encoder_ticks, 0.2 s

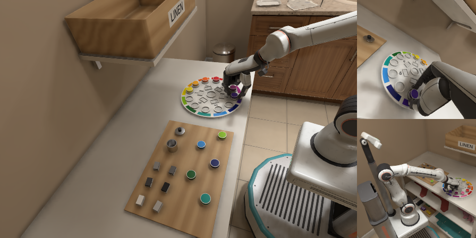R joints 9 -19 138 3 28 -21, 491 -32 838, 1 1 -100, 100 -6 1, 18, tips 21 38 177, 22 91 178, 9 64 89, -14 60 79, -31 60 72. Torso joints 324. Camera 282 663 1438, 43 -54 -72, -85 -52 -11
2155,1828,3619,2080,2368,1813,18,21,38,177,22,91,178,9,64,89,-14,60,79,-31,60,72,324

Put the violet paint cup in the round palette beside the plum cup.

2154,1821,3610,2069,2386,1816,24,21,33,177,22,97,178,9,63,91,-14,60,81,-31,59,74,324
